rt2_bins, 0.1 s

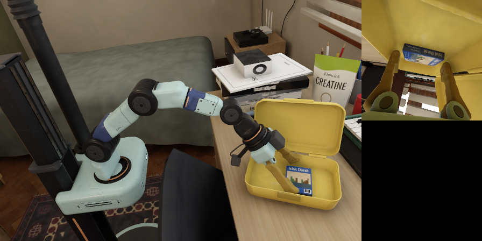R 551 -134 268, 59 -25 -77, 39 92 0, 93. Camera 337 -587 774, -6 83 -55, 99 -3 -15

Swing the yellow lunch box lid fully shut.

0 128 128 141 128 128 128 19
